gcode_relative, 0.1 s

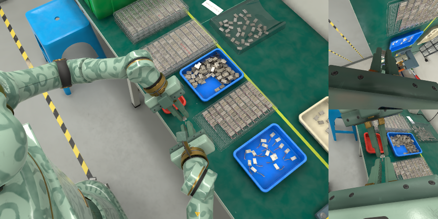R 510 -5 149, 42 74 -52, 86 -14 49, 9. L 529 40 127, 29 -64 -71, 86 -16 49, 10. Camera 285 -210 915, 24 34 -91, 83 -55 1

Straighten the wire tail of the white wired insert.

T1 G91 G1 X2.5 Y2.6 Z-3.0 A0.0 B0.0 C0.0 S11.9
T2 G91 G1 X0.0 Y0.0 Z0.0 A0.0 B0.0 C0.0 S0.1
